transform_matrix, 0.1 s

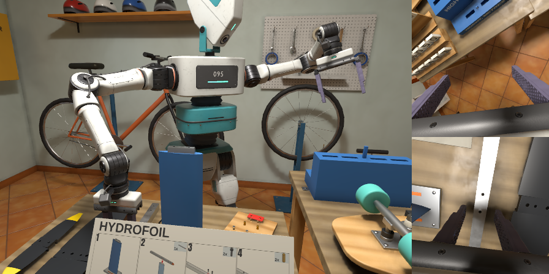R 406 -475 65, 0 0 -100, -59 -81 0, 58. L 458 392 481, 34 8 -94, -80 -50 -33, 128. Base. Camera 1102 -547 588, -86 44 -27, 46 89 1
right matrix: 0.809 -0.588 -0.002 0.406 -0.588 -0.809 0.001 -0.475 -0.003 0.000 -1.000 0.065; gripper: 0.058
left matrix: 0.494 -0.800 0.340 0.458 -0.862 -0.500 0.076 0.392 0.109 -0.331 -0.937 0.481; gripper: 0.128
base: 0.000 0.000 0.000

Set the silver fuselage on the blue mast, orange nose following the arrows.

right matrix: 0.810 -0.586 0.000 0.406 -0.586 -0.810 0.000 -0.475 -0.001 0.000 -1.000 0.044
left matrix: 0.494 -0.800 0.340 0.457 -0.862 -0.500 0.077 0.392 0.109 -0.331 -0.937 0.481
